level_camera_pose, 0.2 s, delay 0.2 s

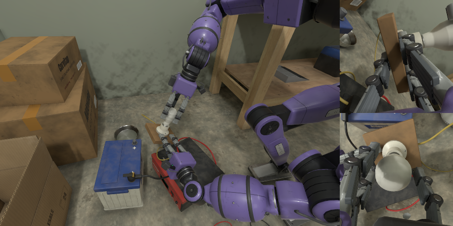R 15 448 558, -37 91 -17, 4 20 98, 66. L 0 549 492, -41 0 91, 37 -91 17, 20. Camera 806, 2 63 78, 100 -3 0
R504612390463591483504520598066 L500637373459500591537409517020

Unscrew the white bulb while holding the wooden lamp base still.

R504612389462591483573540556066 L500637373459500591538409516000
